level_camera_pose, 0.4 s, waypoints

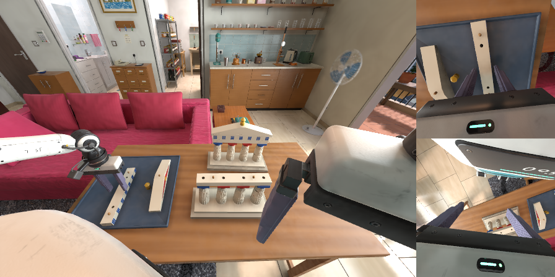R 138 220 41, 0 100 0, -87 0 49, 128. L -391 534 344, 0 100 0, -100 0 -8, 52. Base. Camera 594, 0 61 79, 100 0 0
R535555260500600500413500549128 L402633336500600500400500492052 B500500500

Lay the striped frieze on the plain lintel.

L403642336500600500400500493052
